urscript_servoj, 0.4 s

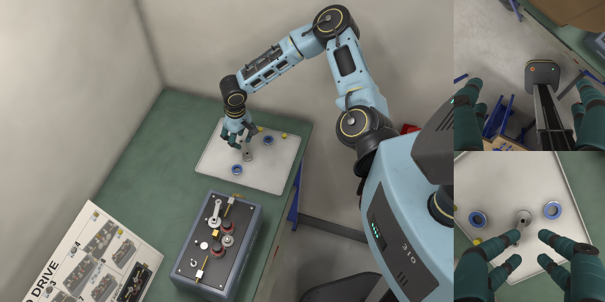R joints 50 109 -80 107 95 -60 -27, 287 -540 953, 0 1 -100, 91 42 0, 21, tips 19 -18 131, 19 19 131, -19 18 131, -19 -18 131. L joints 113 51 -86 117 -66 103 -20, 378 161 1217, 0 0 -100, 0 -100 0, 112, tips 19 66 131, 19 -66 131, -19 -66 131, -19 66 131. Torso joints 793. Base. Camera 419 207 1978, -7 -57 -82, -96 25 -10
servoj([0.8708, 1.9079, -1.3947, 1.8750, 1.6525, -1.0399, -0.4654]) # right
rq_move(207) # right
set_thumb([0.019, -0.018, 0.131]) # right
set_index([0.019, 0.019, 0.131]) # right
set_middle([-0.019, 0.018, 0.131]) # right
set_ring([-0.019, -0.018, 0.131]) # right
servoj([1.9736, 0.8824, -1.4939, 2.0410, -1.1591, 1.7896, -0.3547]) # left
rq_move(0) # left
set_thumb([0.019, 0.066, 0.131]) # left
set_index([0.019, -0.066, 0.131]) # left
set_middle([-0.019, -0.066, 0.131]) # left
set_ring([-0.019, 0.066, 0.131]) # left
set_torso([0.793])
set_base([0.000, 0.000, 0.0000])

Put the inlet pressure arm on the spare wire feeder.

servoj([0.8165, 1.8488, -1.4907, 1.7522, 1.6678, -0.8978, -0.2029]) # right
set_base([0.000, 0.000, 0.0002])
